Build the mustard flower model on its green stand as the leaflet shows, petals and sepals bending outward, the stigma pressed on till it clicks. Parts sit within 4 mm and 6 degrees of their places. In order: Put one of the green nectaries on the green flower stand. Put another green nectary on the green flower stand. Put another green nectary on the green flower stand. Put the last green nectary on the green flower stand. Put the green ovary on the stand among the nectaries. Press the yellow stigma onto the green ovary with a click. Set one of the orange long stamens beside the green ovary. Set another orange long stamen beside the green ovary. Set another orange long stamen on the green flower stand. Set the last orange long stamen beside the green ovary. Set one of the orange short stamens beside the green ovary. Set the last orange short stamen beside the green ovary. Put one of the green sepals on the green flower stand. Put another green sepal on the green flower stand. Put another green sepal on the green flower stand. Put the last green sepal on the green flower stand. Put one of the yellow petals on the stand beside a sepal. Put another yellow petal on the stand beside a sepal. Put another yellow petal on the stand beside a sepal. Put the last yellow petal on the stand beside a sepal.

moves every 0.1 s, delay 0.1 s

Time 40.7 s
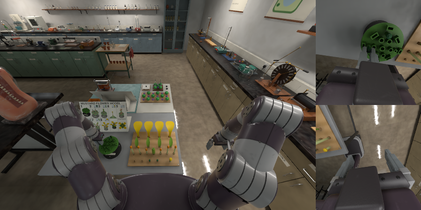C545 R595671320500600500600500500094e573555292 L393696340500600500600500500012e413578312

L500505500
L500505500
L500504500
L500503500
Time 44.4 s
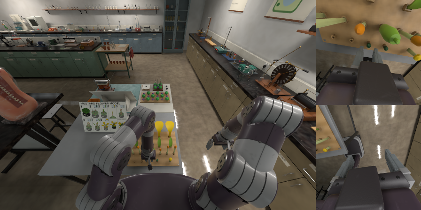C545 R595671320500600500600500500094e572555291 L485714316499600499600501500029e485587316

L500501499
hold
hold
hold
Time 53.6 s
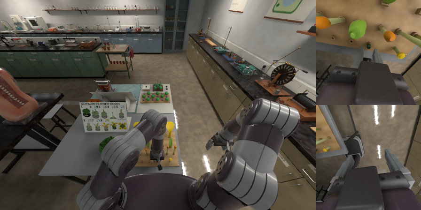C545 R595673320500600500600500500094e572556291 L500717316499600499600501500029e497590313

L499501499
hold
hold
hold
hold
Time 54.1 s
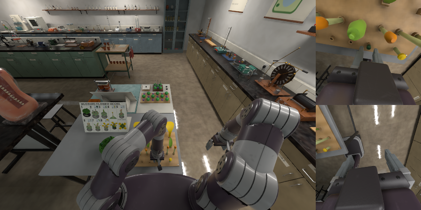C545 R595673321500600500600500500094e572556291 L499718316500600500600500500029e496591313

hold
L500507499
L500513499
L500512498
L500507499
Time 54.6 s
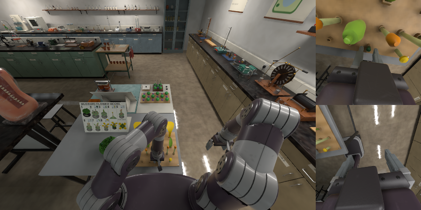C545 R595672321500600500600500500094e572556291 L500721316499600499600501500029e497594313

hold
hold
L499499499500500500480
hold
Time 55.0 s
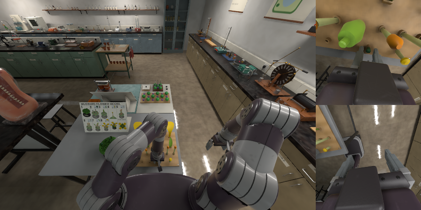C545 R595672321500600500600500500094e572556291 L500723316499600500600501500029e498596314

hold
hold
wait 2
L499497499501500499490
L499494499
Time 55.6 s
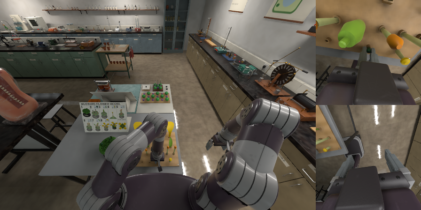C545 R595673321500600500600500500094e572556291 L500723316499600499600501500013e498596314

L499490499500500500500
L499487499
L497480500
L492474500
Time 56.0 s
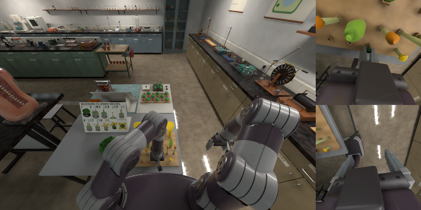C545 R595673321500600500600500500094e572556291 L500719316500600500600500500012e497592313

L478471502
L462472504
L449475505
L441478506
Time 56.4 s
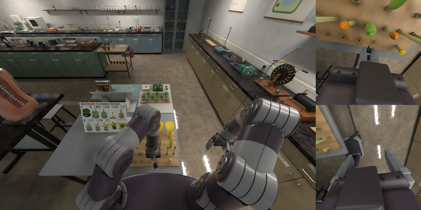C545 R594673321500600500600500500094e572556291 L488706318501600500600499500012e482578314

L437480507
L436483507
L436485507
L436486507
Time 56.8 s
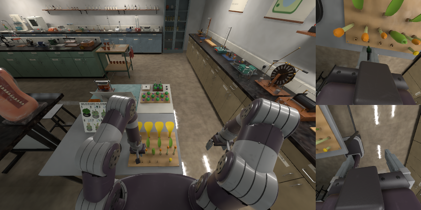C545 R595672320500600500600500500094e572557291 L462698321501600500600499500012e457570316

L436487508
L435488510e451492484
L434488512e454496478
L434489510500500500500
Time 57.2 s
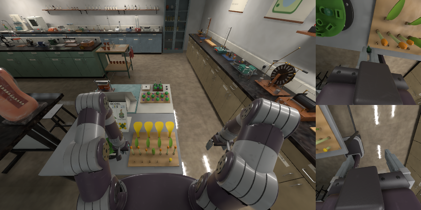C545 R595672320500600500600500500094e572556291 L439694324500600500600500500012e440567314

L435494506
L440498506
L454503505
L469508502
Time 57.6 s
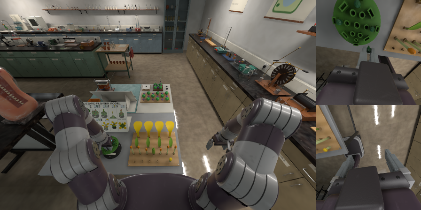C545 R595671321500600500600500500094e572556291 L413690328502600500600498500012e424567308

L485510500
L495509500
L500505499500500501500
hold
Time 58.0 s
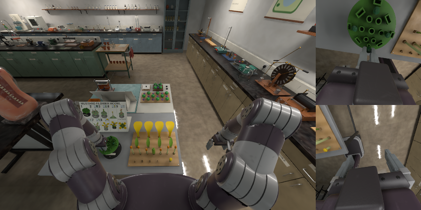C545 R595671320500600500600500500094e572556290 L404694329500600499600500500012e418571308

hold
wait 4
L500500499
L500501499
L500503499
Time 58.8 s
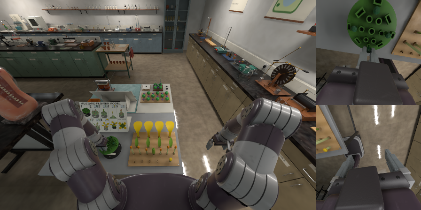C545 R595671320500600500600500500094e572556291 L404695329500600499600500500012e418572309

L500504499
L500504499
L500504499
L500505499
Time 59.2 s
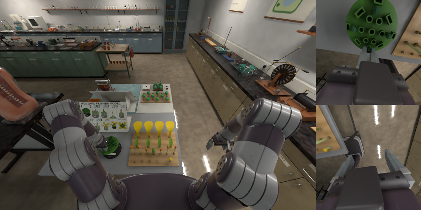C545 R595671321500600500600500500094e572556291 L404696329500600499600500500012e417573309

L500505500
L500504500
L500504499
L500503499
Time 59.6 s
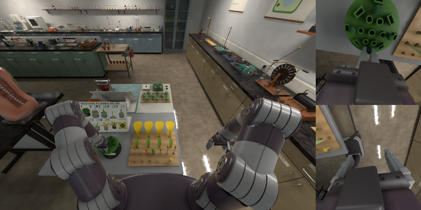C545 R595671321500600500600500500094e572556291 L404699329500600499600500500012e417575311

hold
hold
L500500499500500500511
hold
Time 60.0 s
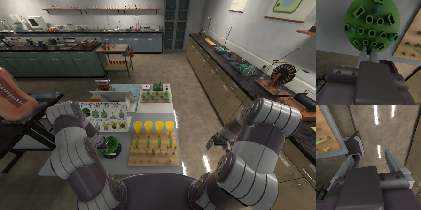C545 R595671321500600500600500500094e572556291 L404700329500600499600500500012e417576311

hold
hold
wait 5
L501499499
hold
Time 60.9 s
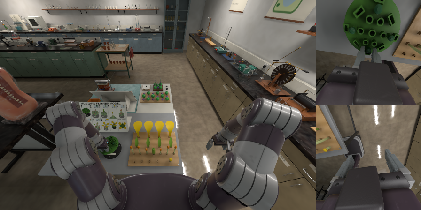C545 R595671320500600500600500500094e572556291 L404700329500600499600500500023e417576311

hold
L500499499
L500497499
L501489499
L505482499
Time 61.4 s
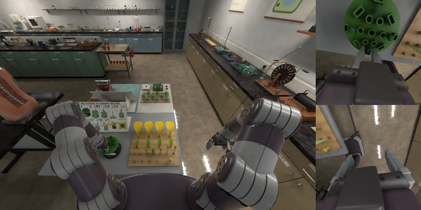C545 R595671320500600500600500500094e572556290 L405699329500600499600500500023e417576310

L518480500
L533481501
L549483501
L560484502500500500505
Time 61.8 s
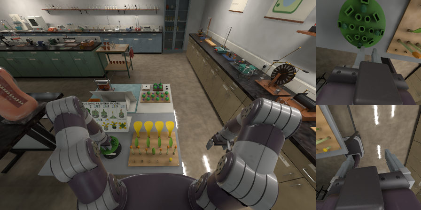C545 R595671321500600500600500500094e572556291 L415691329499600499600501500023e424568309

L565486502
L567489501501500499510
L567492501
L566494501500500498505
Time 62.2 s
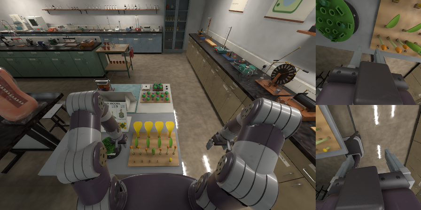C545 R595671320500600500600500500094e572556290 L442685330498600500600502500038e443562309

L566497501
L567501501
L567507501
L564514501
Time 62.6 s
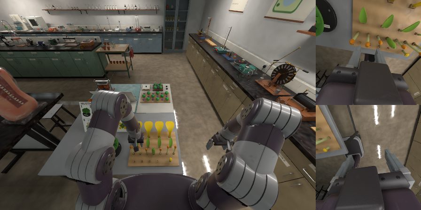C545 R595671321500600500600500500094e572556291 L470685331498600500600502501043e463561309

L555523501
L543530501
L526533500
L512531499
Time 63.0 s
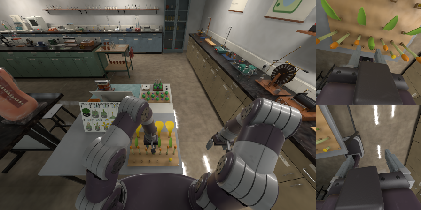C545 R595671321500600500600500500094e571556291 L491696332498600500600502501043e479570312

L503522498
L500513498
L499506499
hold
